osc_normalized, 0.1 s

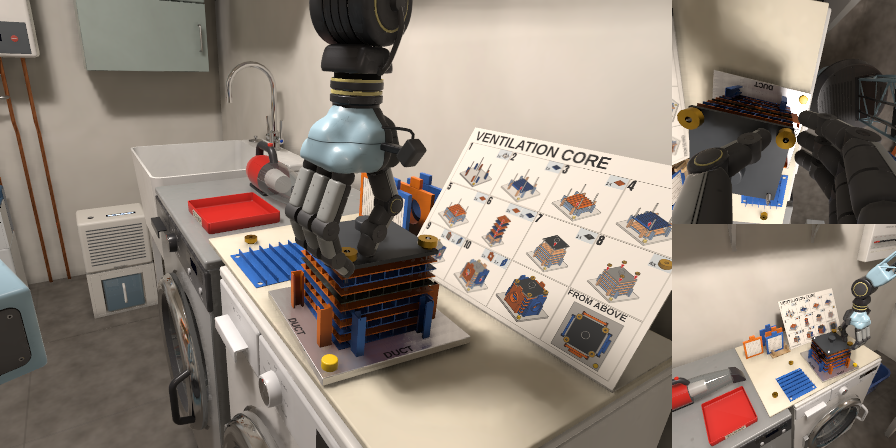R 497 -200 175, 0 0 -100, -97 24 0, 34, tips 0 -29 175, 30 27 178, 0 28 178, -30 27 178. Base. Camera 92 -519 402, 71 60 -36, 65 -76 3

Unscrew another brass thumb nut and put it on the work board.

[0.000, 0.000, 0.000, 0.000, 0.000, 0.000, 0.58, 0.000, 0.013, -0.001, 0.000, -0.011, 0.004, 0.000, -0.014, -0.003, 0.000, -0.011, 0.004, 0.000, 0.000, 0.000]
